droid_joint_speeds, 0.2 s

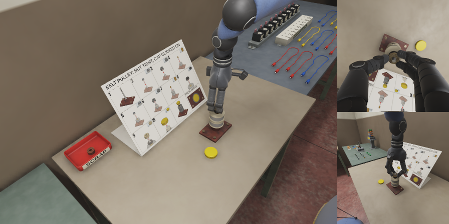R joints 136 45 -122 128 -73 26 63, 592 -247 137, 0 0 -100, -26 97 0, 17, tips 0 -21 176, 15 20 178, -15 19 177. Torso joints 540. Base. Camera 276 385 743, 49 -55 -67, -78 -62 -7

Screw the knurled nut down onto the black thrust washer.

[-0.04, 0.02, 0.07, 0.04, -0.05, -0.04, 1.83, 0.98, 0.000, 0.000, 0.000, 0.000, 0.000, 0.000, 0.000, 0.000, 0.000, 0.000, 0.000, 0.000, 0.00]
